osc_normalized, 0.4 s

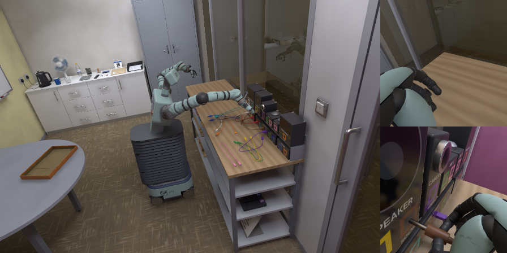R 753 -401 132, 54 -1 -84, 0 -100 0, 4, tips 15 26 90, 15 46 92, 5 38 52. L 475 403 242, 46 -25 -85, -48 -88 0, 37, tips 12 -5 95, 13 -74 96, 5 -36 62. Base. Camera 93 -1947 1013, 9 87 -49, 98 -18 -13

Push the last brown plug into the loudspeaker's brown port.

[0.012, -0.002, -0.004, 0.000, 0.000, 0.000, 1.00, 0.000, 0.000, 0.000, 0.000, 0.000, 0.000, 0.000, 0.000, 0.000, 0.000, 0.000, 0.000, 0.000, 0.000, 0.000, 0.07, 0.000, 0.000, 0.000, 0.000, 0.000, 0.000, 0.000, 0.000, 0.000, 0.000, 0.000, 0.000]
